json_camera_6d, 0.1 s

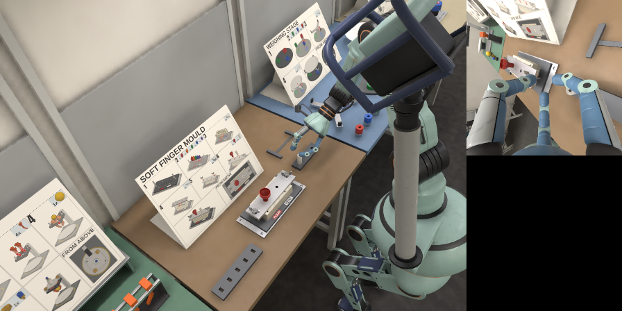R 229 -23 1408, -60 77 22, 60 26 75, 30, tips 0 -23 146, 20 11 146, -20 12 146. Base. Camera 1146, -12 -67 -73
{"arm": {"position": [0.229, -0.023, 1.408], "rotation": [-0.522, -0.586, 0.620, 0.604, 0.259, 0.754], "gripper": 0.030, "thumb": [0.000, -0.023, 0.146], "index": [0.020, 0.011, 0.146], "middle": [-0.020, 0.012, 0.146]}, "base": [0.000, 0.000, 0.000]}

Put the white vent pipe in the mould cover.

{"arm": {"position": [0.242, -0.021, 1.432], "rotation": [-0.513, -0.593, 0.621, 0.610, 0.256, 0.750], "gripper": 0.033, "thumb": [0.000, -0.025, 0.147], "index": [0.021, 0.013, 0.147], "middle": [-0.022, 0.012, 0.147]}, "base": [0.000, 0.000, 0.000]}
